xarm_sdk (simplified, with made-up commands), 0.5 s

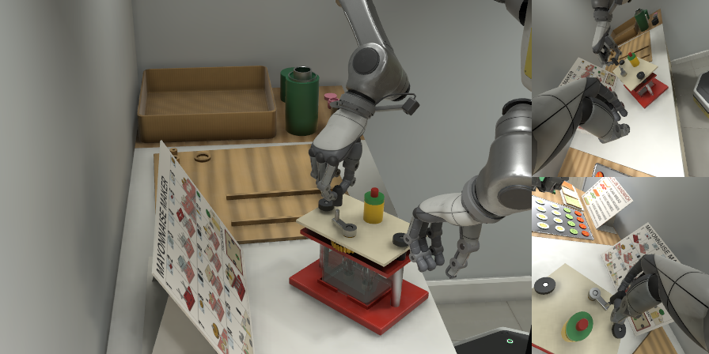R 674 71 213, 2 0 -100, 92 39 2, 5, tips 17 36 122, 19 64 124, 7 49 68, -11 47 60. L 654 360 247, 0 0 -100, -22 98 0, 14, tips 16 -35 134, 25 -66 135, 6 -66 135, -11 -66 131. Base. Camera 1282 1122 925, -36 -80 -49, -91 41 0
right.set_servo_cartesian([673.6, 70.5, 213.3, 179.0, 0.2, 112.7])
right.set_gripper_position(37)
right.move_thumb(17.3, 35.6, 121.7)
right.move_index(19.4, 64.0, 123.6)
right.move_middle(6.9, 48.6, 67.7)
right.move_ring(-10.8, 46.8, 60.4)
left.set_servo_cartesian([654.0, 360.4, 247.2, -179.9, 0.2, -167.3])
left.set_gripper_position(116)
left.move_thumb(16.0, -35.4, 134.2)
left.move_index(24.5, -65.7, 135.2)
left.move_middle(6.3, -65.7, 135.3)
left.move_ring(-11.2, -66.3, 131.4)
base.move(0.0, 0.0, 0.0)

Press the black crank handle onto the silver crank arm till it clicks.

right.set_servo_cartesian([674.8, 71.3, 206.8, 178.6, 0.4, 112.3])
right.set_gripper_position(0)
right.move_thumb(18.3, 50.1, 116.7)
right.move_index(21.3, 49.4, 116.0)
right.move_middle(6.9, 47.9, 68.3)
right.move_ring(-10.8, 46.2, 60.5)
left.set_servo_cartesian([654.2, 358.7, 247.6, -180.0, 0.2, -167.3])
left.move_thumb(15.8, -35.8, 134.3)
left.move_index(24.7, -65.8, 135.0)
left.move_middle(6.3, -65.5, 135.4)
left.move_ring(-11.3, -66.2, 131.4)
